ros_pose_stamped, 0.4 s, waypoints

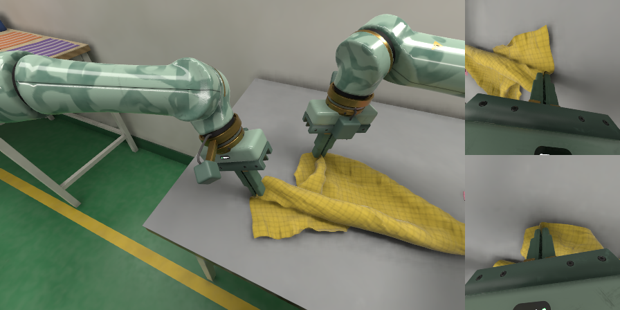R 563 -198 174, -1 2 -100, 5 -100 -2, 2. L 466 -48 172, -20 -46 -86, 36 78 -51, 2. Base. Head 0 48. Camera 267 0 489, 67 0 -74, 0 -100 0
right_pose: {position: {x: 0.5632, y: -0.1983, z: 0.1741}, orientation: {x: -1.000, y: -0.023, z: 0.003, w: 0.011}}
right_gripper: {position: 0.0023}
left_pose: {position: {x: 0.4665, y: -0.0478, z: 0.1720}, orientation: {x: -0.205, y: -0.943, z: 0.257, w: 0.051}}
left_gripper: {position: 0.0018}
base: {forward: 0.0000, left: 0.0000, turn_left: 0.000}
head: {pan: 0.000, tilt: 0.836}

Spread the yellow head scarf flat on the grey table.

right_pose: {position: {x: 0.5691, y: -0.2004, z: 0.2057}, orientation: {x: -1.000, y: -0.007, z: -0.003, w: 0.012}}
right_gripper: {position: 0.0055}
left_pose: {position: {x: 0.4666, y: -0.0477, z: 0.1717}, orientation: {x: -0.204, y: -0.943, z: 0.257, w: 0.051}}
left_gripper: {position: 0.0050}
head: {pan: -0.001, tilt: 0.835}
